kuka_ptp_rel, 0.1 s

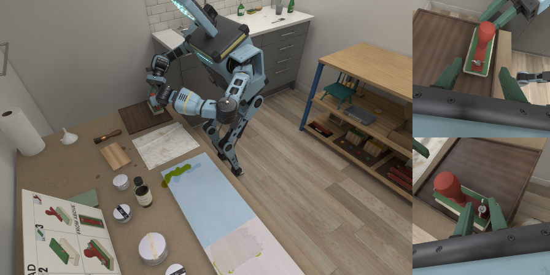R joints 77 39 -53 130 -142 75 37, 511 -83 66, 62 45 -65, 59 -81 0, 26. L joints 106 43 -76 100 -66 57 -44, 520 60 101, -2 -77 -64, -100 4 -1, 66. Torso joints 381. Base. Camera 833 1173 845, -35 -65 -68, -86 51 -4

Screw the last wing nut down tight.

R: PTP_REL {A1 1.75, A2 -0.75, A3 0.33, A4 -0.51, A5 2.20, A6 2.13, A7 -0.04}
